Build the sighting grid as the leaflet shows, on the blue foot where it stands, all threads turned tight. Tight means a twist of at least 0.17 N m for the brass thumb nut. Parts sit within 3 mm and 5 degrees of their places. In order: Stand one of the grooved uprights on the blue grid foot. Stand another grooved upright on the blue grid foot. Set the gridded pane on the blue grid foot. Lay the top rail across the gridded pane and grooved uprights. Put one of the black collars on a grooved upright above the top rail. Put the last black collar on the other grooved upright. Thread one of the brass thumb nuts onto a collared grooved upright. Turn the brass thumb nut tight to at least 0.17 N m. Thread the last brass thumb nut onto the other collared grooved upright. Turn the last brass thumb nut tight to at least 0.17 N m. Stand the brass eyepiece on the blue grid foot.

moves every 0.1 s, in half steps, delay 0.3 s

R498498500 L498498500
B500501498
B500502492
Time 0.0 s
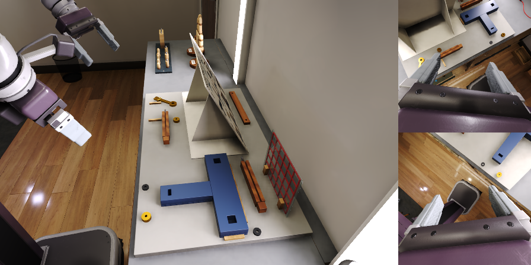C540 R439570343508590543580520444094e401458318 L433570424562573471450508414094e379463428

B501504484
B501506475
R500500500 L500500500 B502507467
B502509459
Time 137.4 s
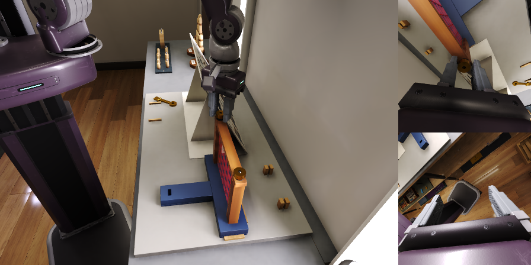C540 R386570306543590507473520406094e349460336 L516595383500600500413500549031e481478391

L498498502500380498500
L498498500500380500500
L498498500500412500500
L498498502500460500500
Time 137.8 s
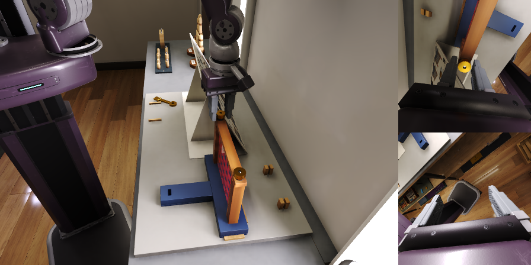C540 R386570306543590507473520406094e349460336 L516595383500600500407500463031e481478391

L498498502500490500500
hold
L498498500500502500486
L498498500500532500500
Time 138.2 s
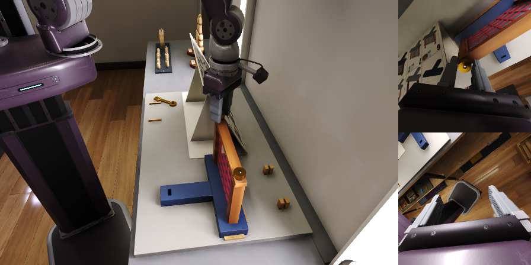C540 R386570306543590507473520406094e349460336 L516595383500600500438500422031e481478391

L498498502500580500500
L496498501500610500500
L496498501500618500492
L496498501500620500500
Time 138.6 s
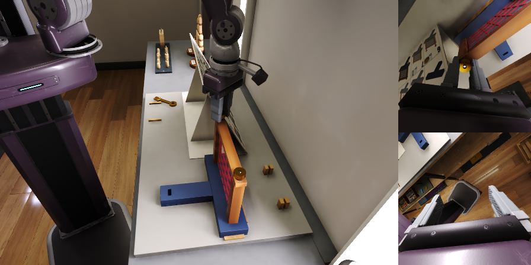C540 R386570306543590507473520406094e349460336 L516595383500600500426500433024e481478391

L498498500500620500500
L498498500500620502500
L496498501500620502500
L496498501500620502500
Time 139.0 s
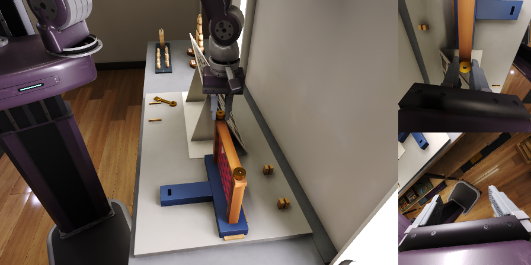C540 R386570306543590507473520406094e349460336 L516595383500600501401500515024e480478391

L496498501500620502500
L496498501500620502500
L498498502500620500500
L498498502500620500500
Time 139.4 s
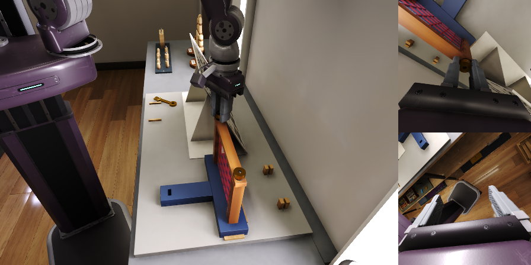C540 R386570306543590507473520406094e349460336 L516595383500600500450500587024e480478391

L498498502500620500500
L496498501500620500500
L496498501500620502500
L495498503500620502500
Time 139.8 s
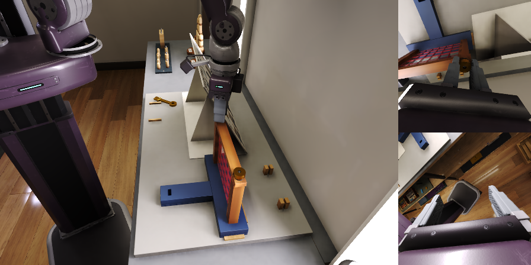C540 R386570306543590507473520406094e349460336 L516595383500600501536499593024e480478391

L497498504498620502500
L495498503498620502500
L495498503500620500500
L497498504500618500500
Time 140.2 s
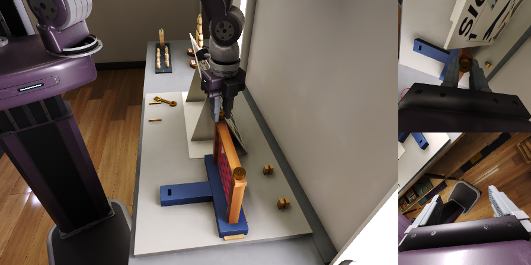C540 R386570306543590507473520406094e349460336 L516595383500600501596500529024e480478391

L498498502500620500500
L498498502500620500500
L498498502500618500510
L498498502500558500508
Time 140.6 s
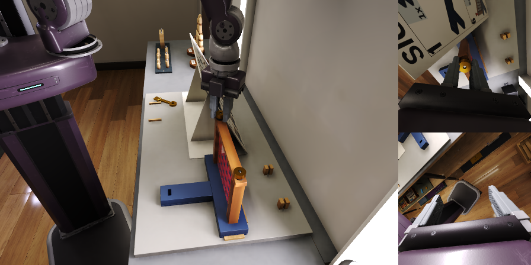C540 R386570306543590507473520406094e349460336 L516595383500600500582500443024e480478391

L498498502500462500500
L498496502500400500500
L498496502500382500500
L498498502500380500500
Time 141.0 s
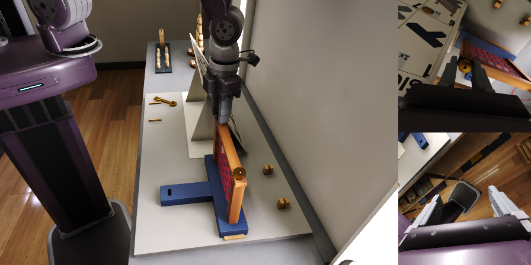C540 R386570306543590507473520406094e349460336 L516595383500600500540500408032e480478391

L498498500500378500500
L498498500502380500500
Re500500502 L498498502502380500500e505496497
L496498501500382498500
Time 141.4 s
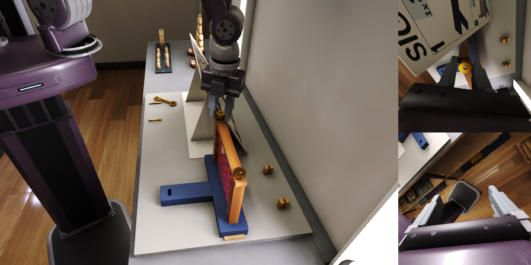C540 R386570306543590507473520406094e349460336 L516595383500600500596500472032e480478392

L498496500500380498500
L498498500500380500500
L498498502500380500500
L498498502500382500500
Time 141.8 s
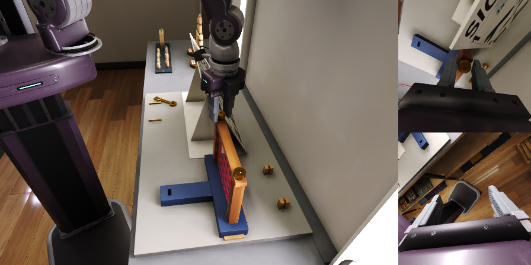C540 R386570306543590507473520406094e349460336 L516595383500600500582500557032e480478391

L498496500500382500500
L498496500500380500500
L498496502500380498500
L498498502500380498500
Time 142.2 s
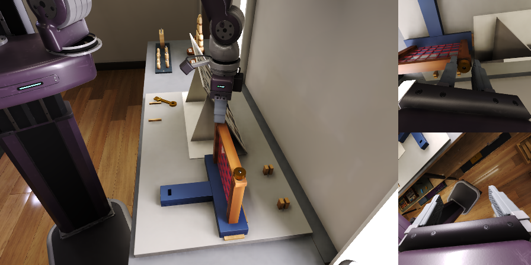C540 R386570306543590507473520406094e349460336 L516595383500600500506500600032e480478391

L496498499500380500500
L498498500500380500500
L498498502500382500500
L498498502500380500500
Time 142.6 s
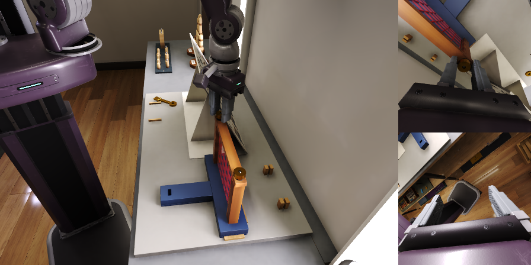C540 R386570306543590507473520406094e349460336 L516595383500600500434500575032e480478391

L496498501500380500500
L496496501500380498500
L498496502502382498500
L498498500500412500500
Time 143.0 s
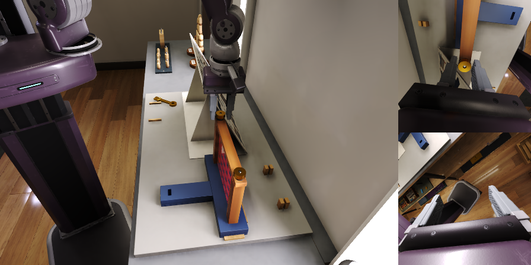C540 R386570306543590507473520406094e349460336 L516595383500600500401500484032e480478391

L498498500500460500500
hold
hold
L498498500500510500486
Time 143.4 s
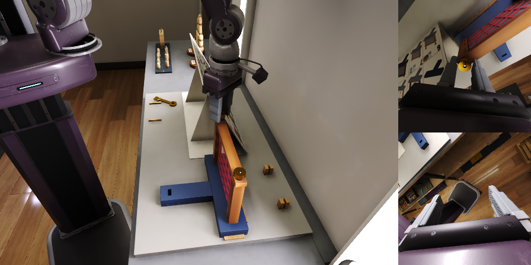C540 R386570306543590507473520406094e349460336 L516595383500600500437500422032e480478391

L498498500500550500500
L498498502500594500500
L498498502498616500500
L498498502498618500492
